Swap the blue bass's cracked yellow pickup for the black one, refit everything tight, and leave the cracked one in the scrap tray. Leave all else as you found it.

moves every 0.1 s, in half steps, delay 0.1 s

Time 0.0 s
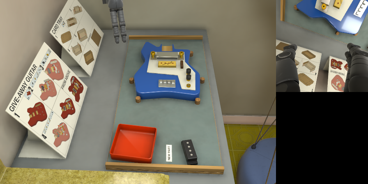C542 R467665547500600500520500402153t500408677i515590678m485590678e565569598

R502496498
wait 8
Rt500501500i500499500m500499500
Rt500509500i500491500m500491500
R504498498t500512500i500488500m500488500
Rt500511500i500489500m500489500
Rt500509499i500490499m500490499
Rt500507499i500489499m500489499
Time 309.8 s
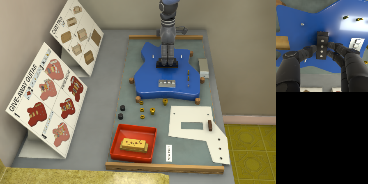C542 R522703538499600497493497400031t500473676i515526678m485526678e625585562

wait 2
R502500496
R502504496
R500506498
R500504498e494520508
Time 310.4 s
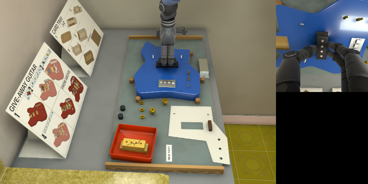C542 R522705538499600497493497400031t500473676i515526678m485526678e625585563

R502504498e493528512
R502506498e495528512
R502506498e494520506
R500504496e492514502
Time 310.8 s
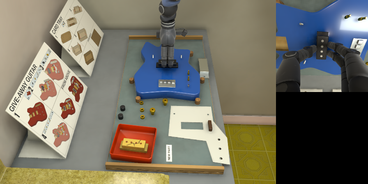C542 R522706538499600497493497400031t500473676i515526678m485526678e625590565

R500504496
R502506496
R502506498
R500504498
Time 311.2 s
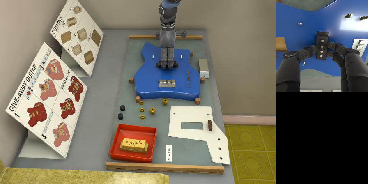C542 R522708538499600497493497400030t500473676i515526678m485526678e625591565

R500496498
hold
hold
R502496496
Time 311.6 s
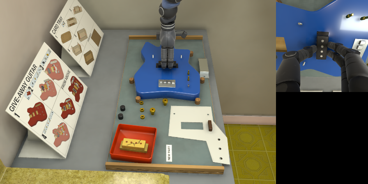C542 R522708538499600497493497400031t500473676i515526678m485526678e625591565

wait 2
Rt500506499i500495499m500495499
Rt500501500i500499500m500499500
Rt500499500i500501500m500501500
Rt500498500i500503500m500503500
Rt500497500i500504500m500504500
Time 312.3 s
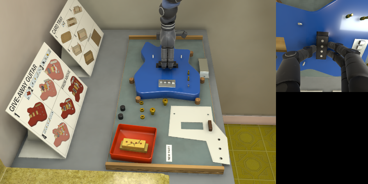C542 R522708538499600497493497400034t500471676i515528678m485527678e625591565

Rt500495500i500505500m500506500
Rt500494500
Rt500494500
Rt500495500
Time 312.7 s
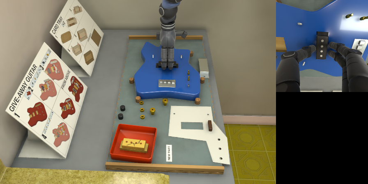C542 R522708538499600497493497400044t500466676i515532678m485533678e625591565

hold
hold
hold
R500478498
